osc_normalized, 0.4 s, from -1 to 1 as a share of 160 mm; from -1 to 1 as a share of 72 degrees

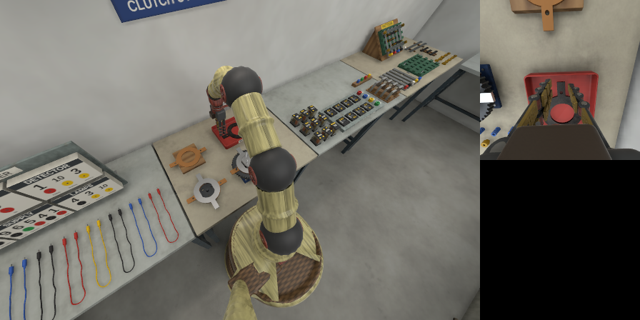R 700 -145 91, 0 0 -100, 100 0 0, 37. Camera 37 150 880, 44 -29 -85, -55 -83 0

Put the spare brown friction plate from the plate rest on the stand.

[-0.035, 0.556, 0.056, 0.000, 0.000, 0.000, 0.44]
